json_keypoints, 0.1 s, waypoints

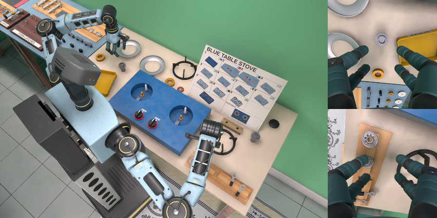R 322 -385 95, 1 1 -100, 89 46 1, 43, tips 19 -30 131, 19 30 131, -19 30 131, -19 -30 131. L 402 308 166, -1 0 -100, -95 -31 1, 45, tips 19 31 131, 19 -30 131, -19 -30 131, -19 30 131. Base. Camera -67 -586 1120, 34 40 -85, 72 -69 -3
{"right": {"points": [321.3, -386.4, 214.9, 294.4, -400.1, 94.5, 350.5, -370.6, 95.3], "thumb": [18.5, -29.9, 131.2], "index": [18.6, 29.7, 131.3], "middle": [-18.6, 30.0, 131.2], "ring": [-18.6, -30.0, 131.0]}, "left": {"points": [402.9, 308.2, 285.8, 371.5, 298.1, 166.0, 433.0, 317.8, 165.6], "thumb": [18.6, 30.6, 131.1], "index": [18.6, -30.2, 131.3], "middle": [-18.6, -30.3, 130.8], "ring": [-18.6, 30.4, 130.9]}, "base": [0.0, 0.0, 0.000]}

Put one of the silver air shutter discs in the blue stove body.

{"right": {"points": [300.8, -421.1, 191.0, 271.7, -435.5, 71.1, 329.5, -407.5, 70.9], "thumb": [18.5, -29.9, 130.6], "index": [18.6, 30.9, 130.9], "middle": [-18.6, 29.5, 131.2], "ring": [-18.6, -29.5, 131.1]}, "left": {"points": [403.4, 308.0, 285.8, 371.8, 298.0, 165.9, 434.1, 317.7, 165.6], "index": [18.6, -31.1, 130.8], "middle": [-18.6, -30.7, 130.9], "ring": [-18.6, 29.8, 131.1]}, "base": [0.0, -0.3, 0.000]}
